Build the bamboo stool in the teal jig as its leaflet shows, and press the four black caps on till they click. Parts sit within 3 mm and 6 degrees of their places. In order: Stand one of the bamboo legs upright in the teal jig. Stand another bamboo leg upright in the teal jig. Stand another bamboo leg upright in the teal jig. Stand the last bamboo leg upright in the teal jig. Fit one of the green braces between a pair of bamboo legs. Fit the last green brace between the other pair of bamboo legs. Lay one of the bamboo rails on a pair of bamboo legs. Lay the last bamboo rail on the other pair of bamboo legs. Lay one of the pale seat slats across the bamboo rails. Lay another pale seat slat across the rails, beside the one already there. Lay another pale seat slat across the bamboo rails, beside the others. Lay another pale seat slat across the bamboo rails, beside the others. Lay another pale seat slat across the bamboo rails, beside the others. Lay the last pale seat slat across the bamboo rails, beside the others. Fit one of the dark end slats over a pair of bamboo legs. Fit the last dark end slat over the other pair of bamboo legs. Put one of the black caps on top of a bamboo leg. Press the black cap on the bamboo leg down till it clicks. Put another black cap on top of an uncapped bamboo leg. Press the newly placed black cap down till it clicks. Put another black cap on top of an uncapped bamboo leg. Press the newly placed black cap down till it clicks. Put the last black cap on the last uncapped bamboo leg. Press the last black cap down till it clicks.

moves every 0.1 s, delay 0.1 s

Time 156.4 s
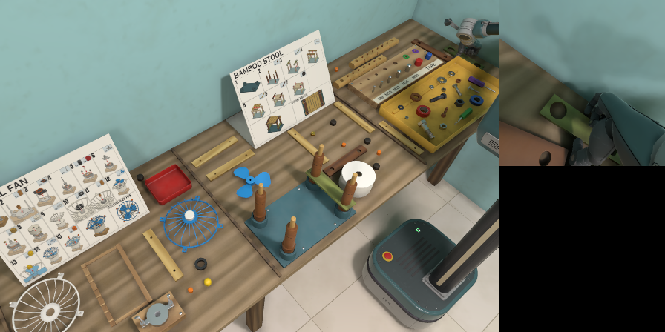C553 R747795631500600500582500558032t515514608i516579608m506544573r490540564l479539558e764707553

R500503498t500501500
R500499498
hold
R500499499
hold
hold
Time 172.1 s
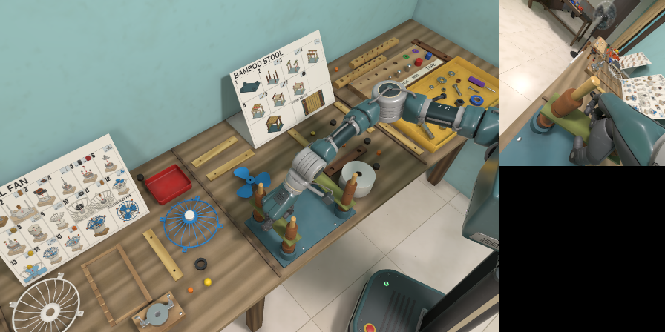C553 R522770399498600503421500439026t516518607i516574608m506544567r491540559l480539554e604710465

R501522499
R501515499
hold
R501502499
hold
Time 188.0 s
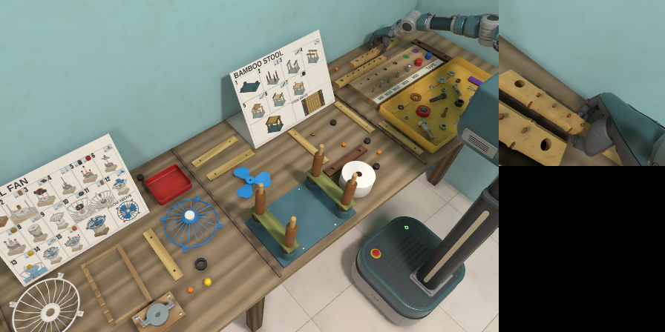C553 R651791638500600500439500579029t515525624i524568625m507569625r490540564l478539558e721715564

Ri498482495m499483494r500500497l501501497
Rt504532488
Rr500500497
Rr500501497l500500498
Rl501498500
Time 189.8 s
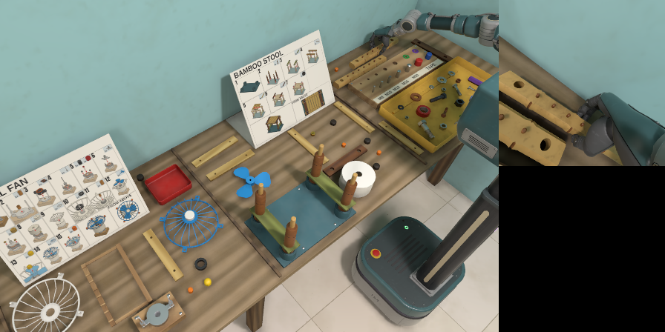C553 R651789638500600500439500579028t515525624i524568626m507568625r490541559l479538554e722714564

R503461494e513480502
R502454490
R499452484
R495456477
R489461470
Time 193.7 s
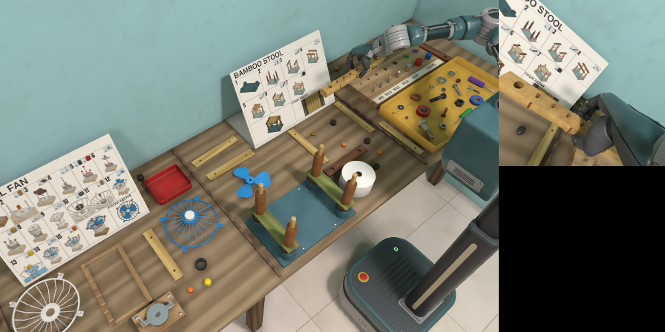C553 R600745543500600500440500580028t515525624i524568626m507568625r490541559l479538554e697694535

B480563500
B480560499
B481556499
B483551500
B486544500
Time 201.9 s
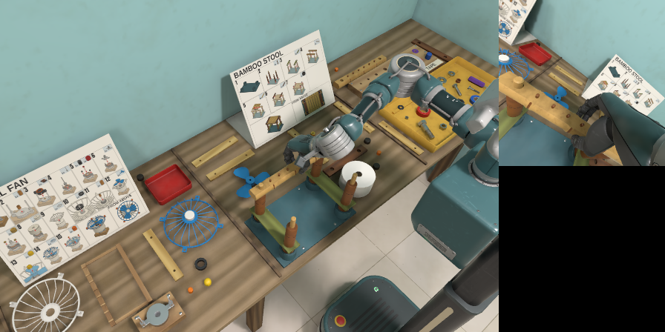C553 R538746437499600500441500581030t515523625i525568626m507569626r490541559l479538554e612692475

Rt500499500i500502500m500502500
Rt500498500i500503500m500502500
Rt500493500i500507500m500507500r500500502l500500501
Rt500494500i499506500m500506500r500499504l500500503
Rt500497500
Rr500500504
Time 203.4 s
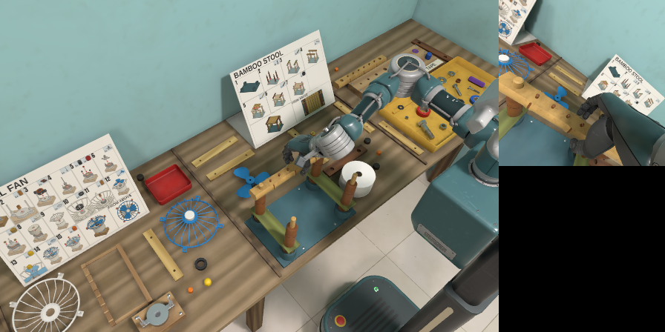C553 R537746437499600500441500581045t515517625i524577626m507577626r490540566l478539560e612692475

R500500498
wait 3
R500495499
R501490499
R503482502
R506476507
R512474516
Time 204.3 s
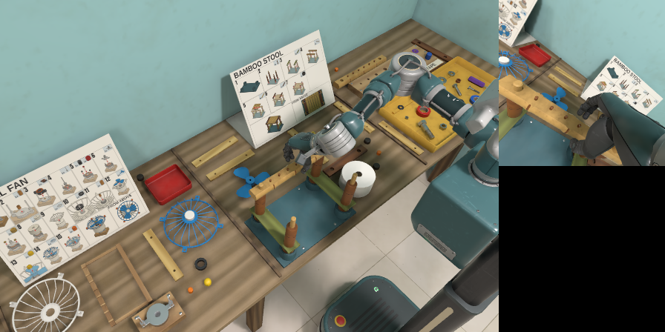C553 R538742438499600500441500581045t515517625i524577626m507577626r490540566l478539560e613690475

R517474525
R523478534e537487519
R527483540
R529488543
R530491543
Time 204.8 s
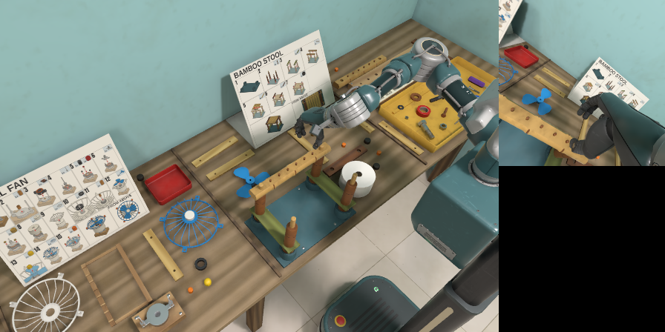C553 R548729453499600500441500581045t515517625i524577626m507577626r490540566l478539560e629684484

R530494543
R529496543e550502510
R529497544501500500500e549500506
R529497544
R530497544
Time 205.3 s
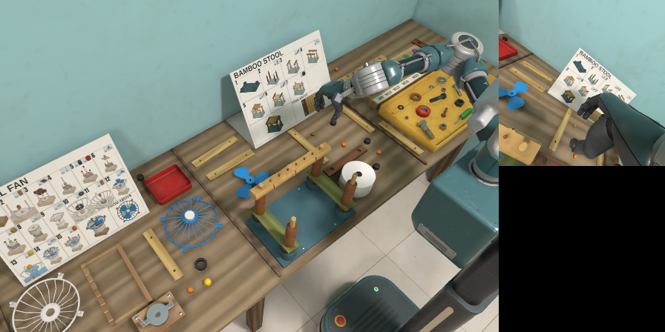C553 R566726479498600500441499580045t515517625i524577626m507577626r490540566l478539560e661685490

R529498543500500499500
R525498538
R521498531
R515498522501500500500
R510499514
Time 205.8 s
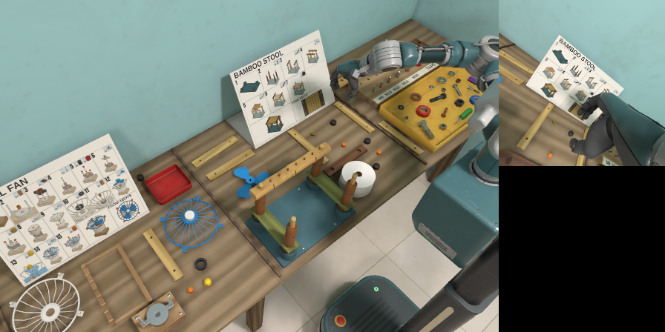C553 R579725499499600499440500580045t515517625i524577626m507577626r490540566l478539560e676688490

hold
R501500500
hold
hold
R500499499
B507495500
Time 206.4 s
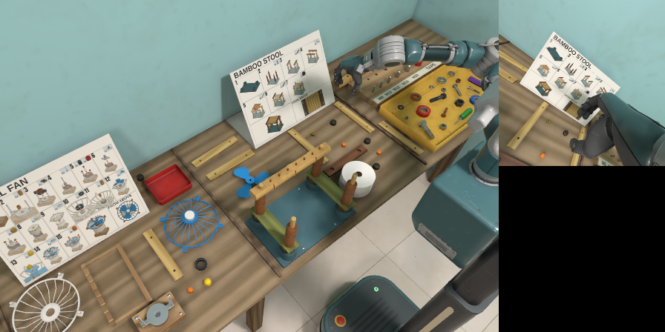C553 R582725503499600500440500580045t515517625i524577626m507577626r490540566l478539560e679688489

B518488500
B530480499
B538474499
R499501501 B542470499
B542471499
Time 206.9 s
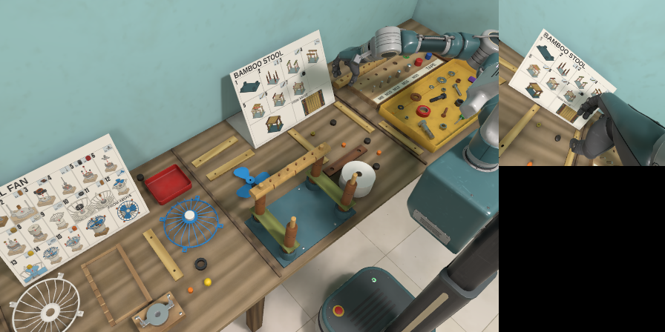C553 R581725516499600500441499580045t515517625i524577626m507577626r490540566l478539560e679688502

B536475499
B527481500
B515489500
hold
hold
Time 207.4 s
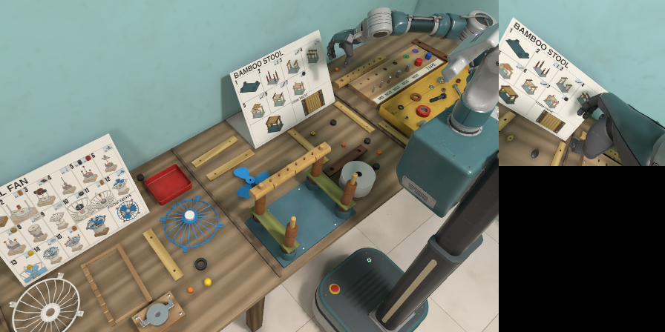C553 R581726538499600500441500580045t515517625i524577626m507577626r490540566l478539560e678688523

hold
hold
hold
hold
hold
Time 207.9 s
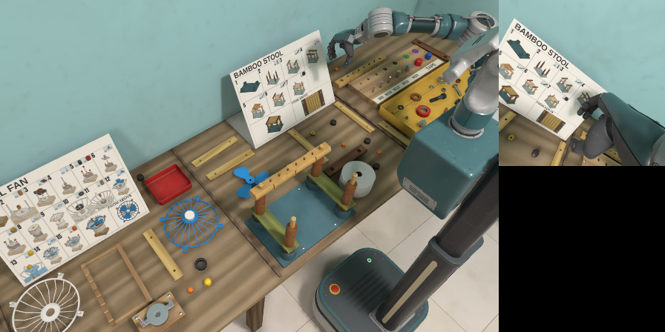C553 R581725537499600500441499581045t515517625i524577626m507577626r490540566l478539560e678688522

hold
R503500503
R508501511
R515503521
R520505529
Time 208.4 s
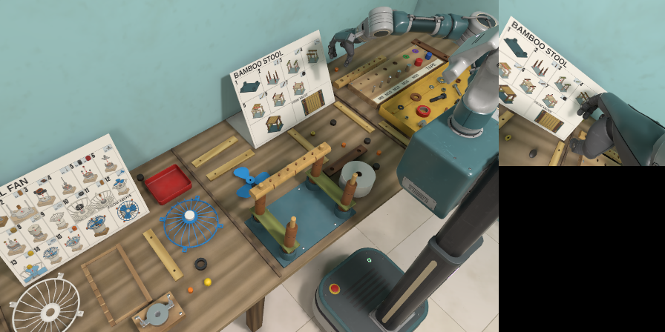C553 R582726539499600500441499581045t515517625i524577626m507577626r490540566l478539560e680689522

R525506537
R529506542
R530507545e520504493
R530507545e516503494
R530509544e512502495
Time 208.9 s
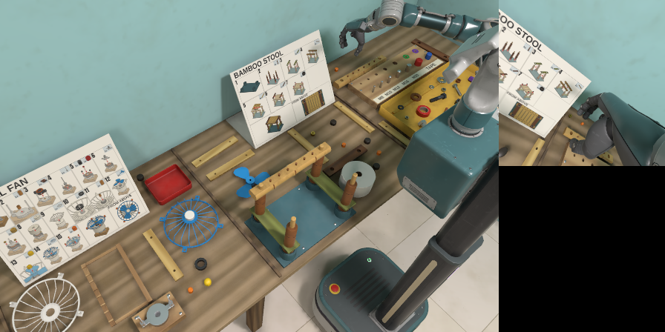C553 R598730563499600500441500580045t515517625i524577626m507577626r490540566l478539560e692692519

R529512542501499499500
R527518539
R525526536
R522534533
R520539530
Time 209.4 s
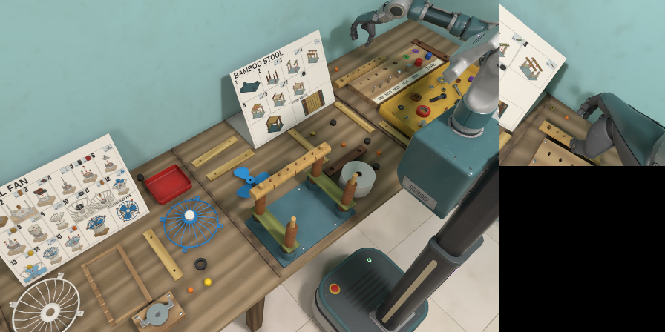C553 R613740585500600500440500580045t515517625i524577626m507577626r490540566l478539560e695696518

R519542528
R519543526
R517544523
R513545519e486515504
R509543512
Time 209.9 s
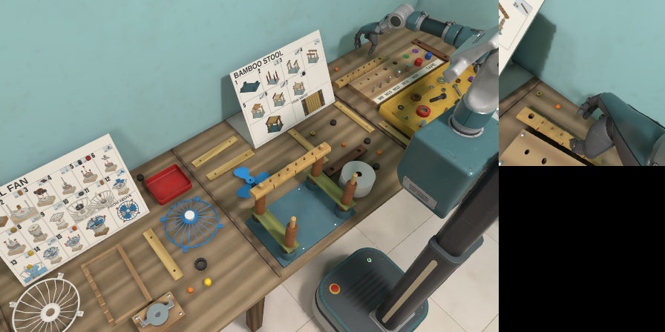C553 R622761599500600500440500580045t515517625i524577626m507577626r490540566l478539560e692703518

R505538506
R502528501
R500517499
R500507498500500500500
hold
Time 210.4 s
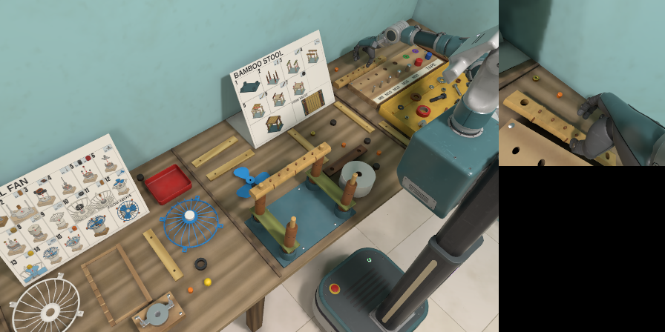C553 R625779603500600500440500580045t515517625i524577626m507577626r490540566l478539560e687709519

hold
hold
hold
R499498497
hold
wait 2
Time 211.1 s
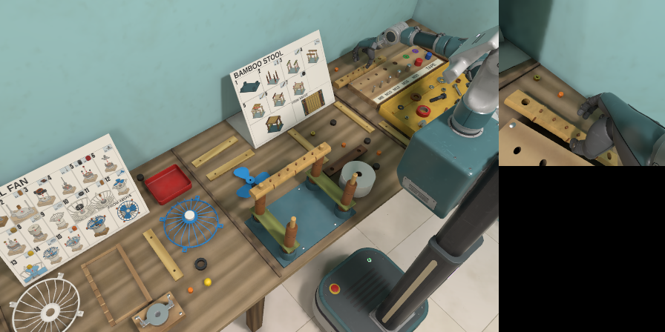C553 R625780603500600500440500580045t515517625i524577626m507577626r490540566l478539560e687710519

R499505499
R499512499
R499516499
R499515500
R499512500
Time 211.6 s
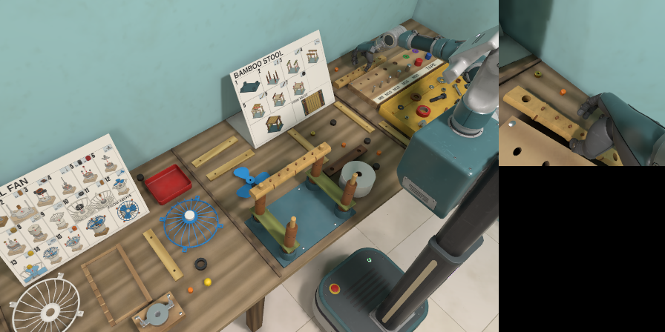C553 R625785603500600500440500580045t515517625i524577626m507577626r490540566l478539560e685712519

R497508500
R498506501
R498506501
R498505500t501501500
R498502500t501502499i500500499
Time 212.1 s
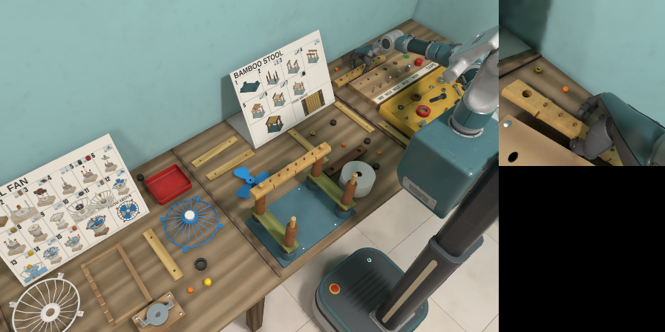C553 R624790604500600500440500580045t515516625i524577626m507577626r490540566l478539560e681715520

R499500499
hold
Rt500501500
hold
Rt500502500i500498500m500496499
Rt500504500i500496500m500494499
Rt500499500m500495500
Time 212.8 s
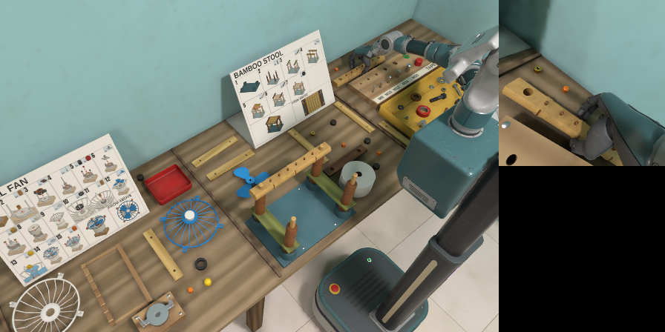C553 R623791605500600500440500580042t515518624i524576625m507575625r490540566l478539560e680716520

Rt500499500i500496500m500496500
Ri500496500m500496500
Ri500496500m500495500
Ri500496500m500495500
Ri500496500m500495500
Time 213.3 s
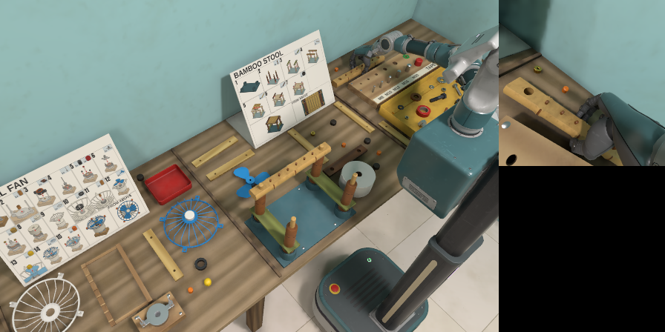C553 R623791605500600500440500580036t515518624i524569625m507567625r490540566l478539560e680716520

Ri500496500m499500500
Ri500496500
Ri500496500
Rt500502500i500501500m500499500
Rt501514498i499495499m500493498r500500499l500500499
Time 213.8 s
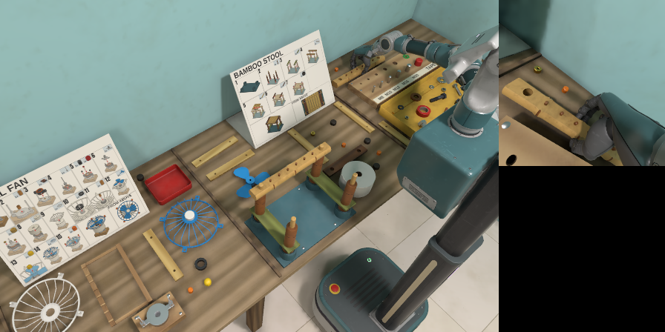C553 R623791605500600500440500580033t515517624i524564625m506567625r490540566l478539560e680716520

Rt502527494i498490496m500488495r500500497l501500497
Rt503534489i498484494m500485493
Rr500500497l501501497
Rt503533489i498483494m499484493r500500497l501501497
hold
Rr499500497l500500498
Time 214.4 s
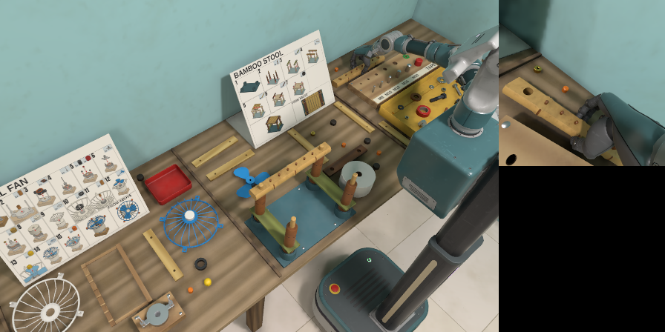C553 R623791605500600500440500580028t516521624i524564625m507564625r491540562l479540556e680716520

Rl501498500
hold
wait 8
R500495498
R500489498
R500478498
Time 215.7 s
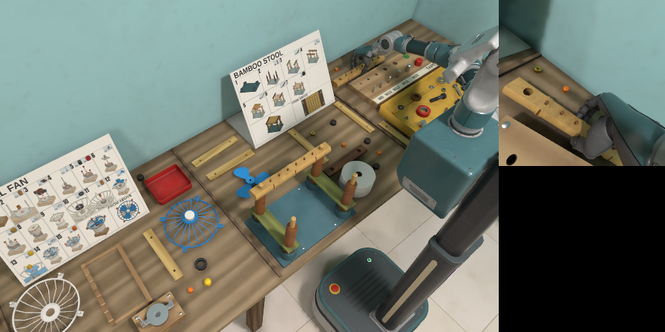C553 R623790605500600500440500580028t516521624i524564625m506564625r490540560l480538554e680716520

R501468497
R501457495e512479501
R500449493
R496447487
R493449481
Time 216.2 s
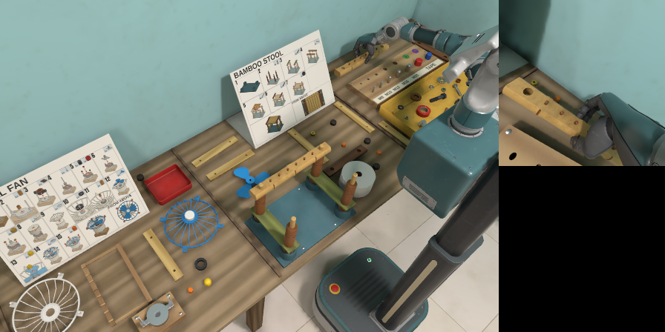C553 R624772604500600500440500580028t516521624i524564625m506564625r490540560l480538554e687707520

R490450476
R487451472
R485453469500500500500e511483496
R484455468
R483458466
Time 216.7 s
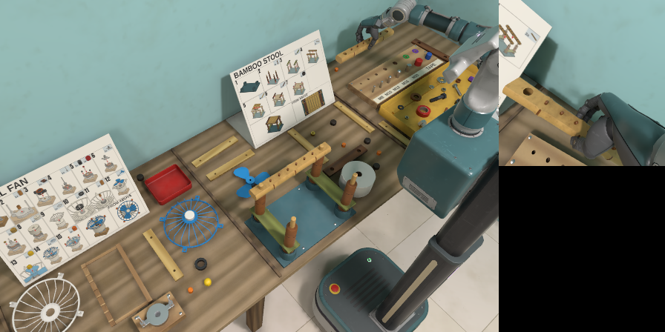C553 R618746591500600501440499580028t516521624i524564625m506564625r490540560l480538554e695697517

R481463463500500500500
R479471459
R477479455
R476485452500500499500
R475489450e493494503
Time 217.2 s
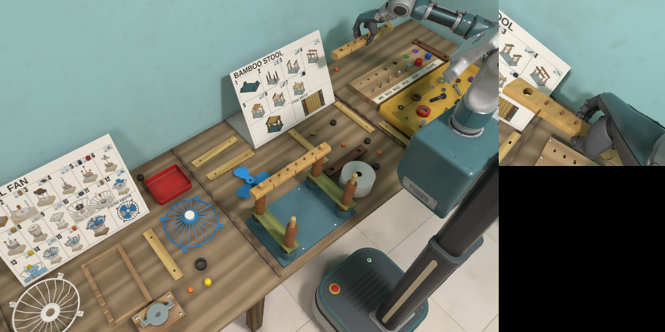C553 R606728569500600501440499580028t516521624i524564625m506564625r490540560l480538554e696692517

R474491449e491493504
R474491450e488492505
R477492454500500500500e484495506
R481493461e485495505
R486495472e489496504
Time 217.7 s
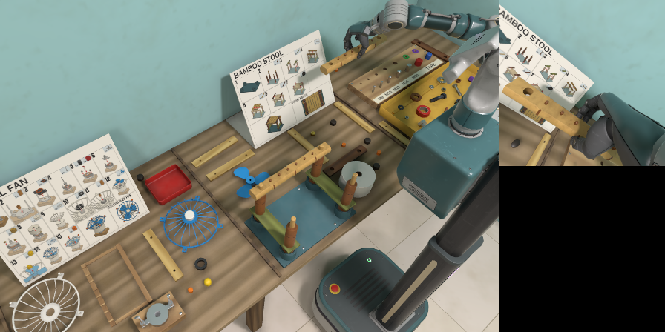C553 R594724546500600502440499580028t516521624i524564625m506564625r490540559l480538554e691689519

R491496482
R496498490
R499499496
hold
hold
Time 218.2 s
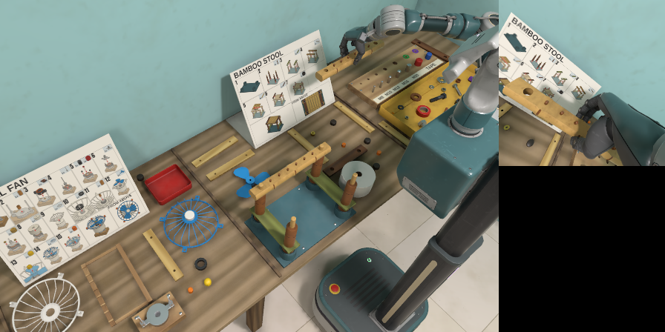C553 R590723537500600502440499580028t516521624i524564625m506564625r490540560l480538554e686687520

hold
B497504500
B493509500
B487516500
B482523500
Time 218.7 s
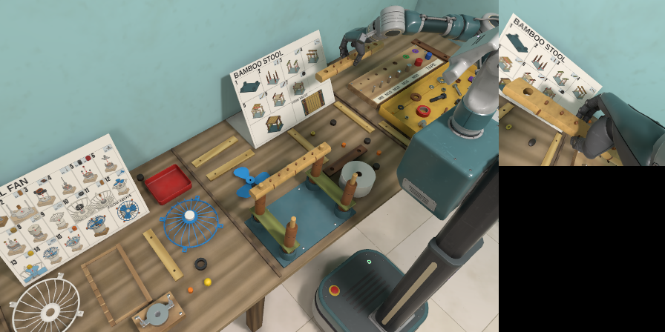C553 R589723534500600501440499580028t516521624i524564625m506564625r490540560l480538554e685687516

B478530500
B474535501
B470540501
B466544501
B463548500
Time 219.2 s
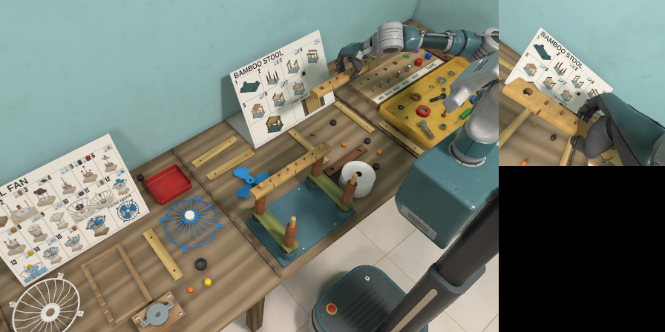C553 R583723513500600501440499580028t516521624i524564625m506564625r490540560l480538554e680687499

B461552500
B459555500
B458556500
B457556501
B457556501
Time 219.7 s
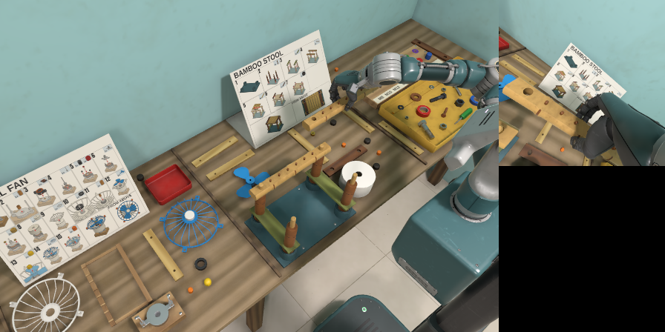C553 R573723478500600501440499580028t516521624i524564625m506564625r490540560l480538554e671687465

B458556501
B459555500
B460553500
B462549500
B466545501
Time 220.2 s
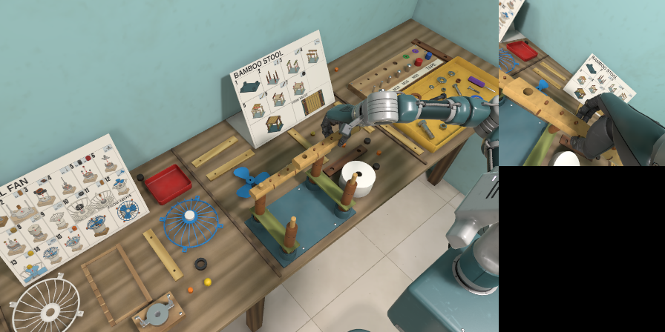C553 R563723442501600501440499580028t516521624i524564625m506564625r490540560l480538554e661687429

B469541501
B473536500
B477530500
B482524500
B486518500
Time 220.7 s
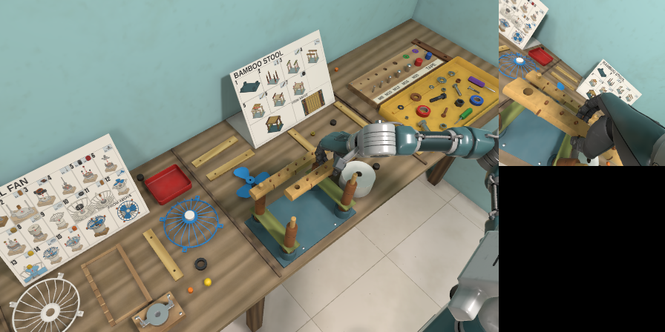C553 R556723418501600502440499580028t516521624i524564625m506564625r490540560l480538554e654688403

B491512500
hold
hold
hold
hold
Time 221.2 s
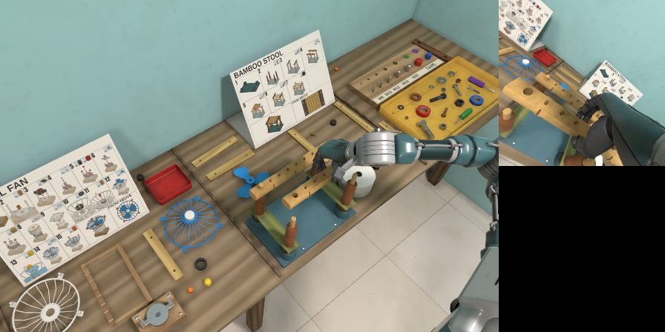C553 R555723413500600501440499580028t516521624i524564625m506564625r490540560l480538554e652688396

hold
R499500493
R499503491
R499508488
R499511487
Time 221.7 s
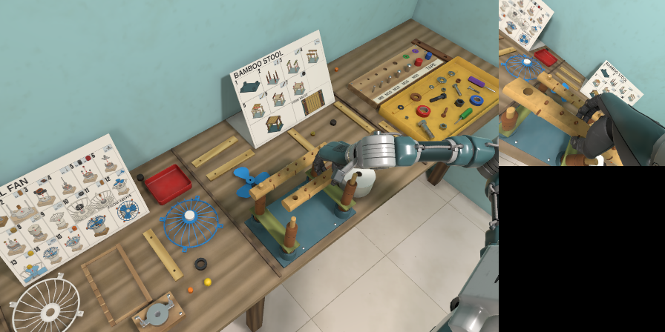C553 R555724411500600502440499580028t516521624i524564625m506564625r490540560l480538554e652688397

R499512487500501500500
R498512488
R499510491
R499507495
R500503498
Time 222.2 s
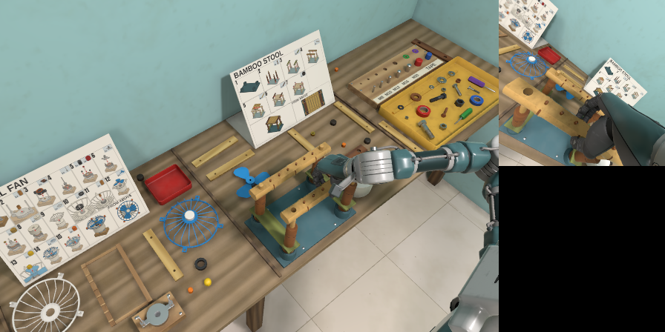C553 R554730406500600501441499580028t516521624i524564625m506564625r490540560l480538554e651690397

hold
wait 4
R500500500
hold
hold
hold
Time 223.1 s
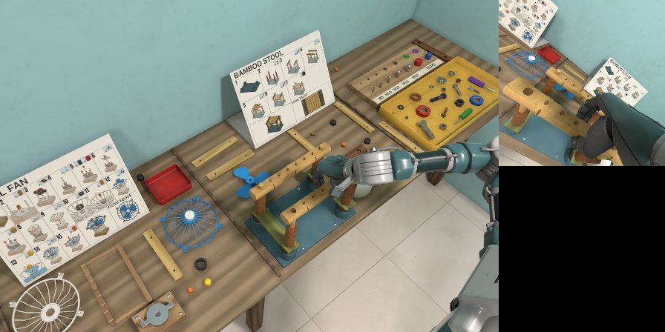C553 R554731406500600501441499580028t516521624i524564625m506564625r490540560l480538554e651691397

R500500498
R501502499
R502504499
R502505499
R501504498
R500504498500500499500
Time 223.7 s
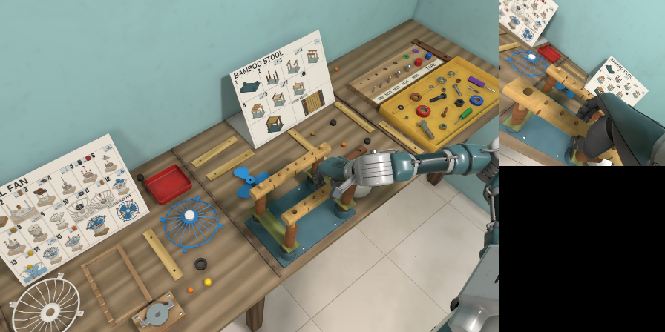C553 R555734407500600501441499580028t516521624i524564625m506564625r490540560l480538554e652692397

R499505498
R499505499
R500505499
R501505498
R500505498
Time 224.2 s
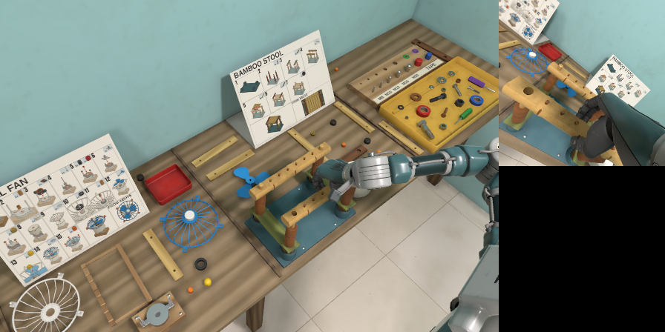C553 R555737407501600501441500580028t515521624i524564625m506564625r490540560l480538554e651693397

R500505499
R500505499
R500504498
R499504498
R499505498
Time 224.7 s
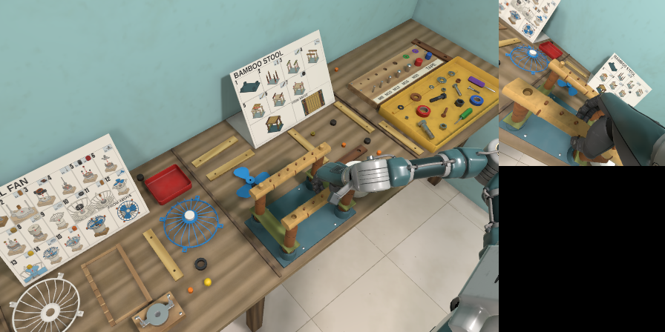C553 R555740406501600501441500580028t515521624i524564625m506564625r490540560l480538554e652694397

R500505498
R500504498
R500504499
R500505499
R500505498
